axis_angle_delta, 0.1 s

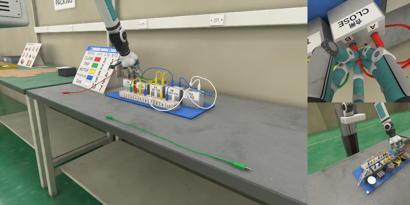R 791 110 122, 58 9 -81, 80 15 58, 6, tips 0 -14 140, 11 -4 147, 6 7 145, -6 7 144, -10 -4 147. Camera -80 -672 302, 77 57 -29, 59 -80 2

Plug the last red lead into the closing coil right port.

position: -0.4 0.0 -0.7; rotation: -0.29 0.96 0.02 2.8; gripper: 1.7; thumb: 0.0 0.9 -0.5; index: -3.5 1.2 -2.9; middle: -2.0 -2.5 -2.6; ring: 1.8 -2.3 -2.4; little: 3.3 1.2 -2.9
